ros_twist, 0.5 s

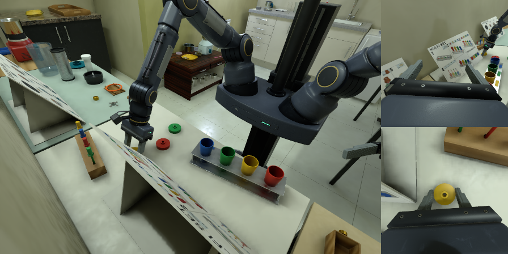R 622 -227 819, 36 4 -93, 13 -99 1, 54. L 435 340 1078, 82 -57 -7, -56 -75 -35, 110. Base. Camera 830 218 1329, -58 -50 -64, -68 73 5

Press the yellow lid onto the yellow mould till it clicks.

right_twist: {linear: {x: -0.066, y: 0.102, z: 0.107}, angular: {x: 0.01, y: 0.00, z: 0.23}}
right_gripper: {position: 0.044}
left_twist: {linear: {x: 0.000, y: 0.000, z: 0.000}, angular: {x: 0.00, y: 0.00, z: 0.00}}
left_gripper: {position: 0.110}
cmd_vel: {linear: {x: 0.000, y: 0.000}, angular: {z: 0.000}}
